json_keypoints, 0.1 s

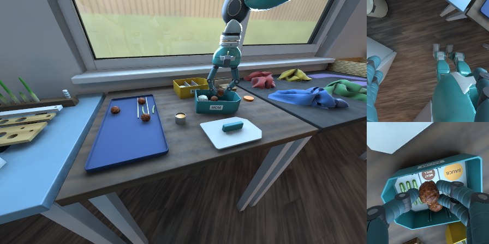R 385 -491 89, 0 -1 -100, 85 52 0, 24, tips 0 -21 145, 12 19 146, -12 20 146. L 298 239 424, 0 0 -100, 0 -100 0, 126, tips 0 75 145, 12 -74 147, -12 -74 147. Base. Head -46 36. Camera 169 -63 266, 57 -58 -58, -72 -70 0
{"right": {"points": [384.0, -490.1, 209.1, 366.0, -502.6, 89.1, 403.2, -479.8, 89.1], "thumb": [0.0, -20.9, 145.3], "index": [11.5, 19.2, 146.0], "middle": [-11.5, 20.4, 146.4]}, "left": {"points": [298.2, 238.9, 544.3, 298.4, 166.0, 424.2, 298.4, 312.1, 424.3], "thumb": [0.0, 75.1, 145.4], "index": [11.5, -74.1, 146.5], "middle": [-11.5, -74.1, 146.5]}, "base": [0.0, 0.0, 0.000], "head": [-0.799, 0.622]}

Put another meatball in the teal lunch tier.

{"right": {"points": [384.0, -489.1, 204.7, 371.9, -497.4, 84.7, 396.6, -482.4, 84.7], "thumb": [0.0, -17.9, 143.8], "index": [11.5, 17.4, 145.6], "middle": [-11.5, 17.4, 145.6]}, "left": {"points": [298.0, 238.8, 544.3, 298.2, 165.9, 424.2, 298.2, 312.0, 424.4]}}
